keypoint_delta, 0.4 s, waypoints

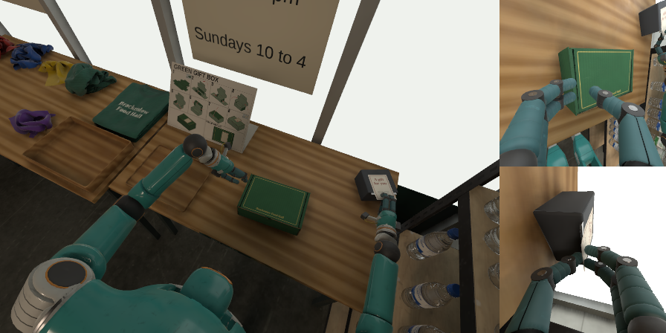R 530 825 411, 37 23 90, 1 -97 25, 0, tips 0 -7 146, 12 11 146, -12 8 147. L -21 759 456, 57 82 1, 75 -51 -43, 19, tips 0 18 146, 12 -18 147, -12 -17 146. Base. Camera 904, 1 83 56, 100 -2 0

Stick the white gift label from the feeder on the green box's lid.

R500500500500504500500496502t500506498i500496499m500493498 L500500500504498498497502502t500500500i500500500m500499501 B500500500
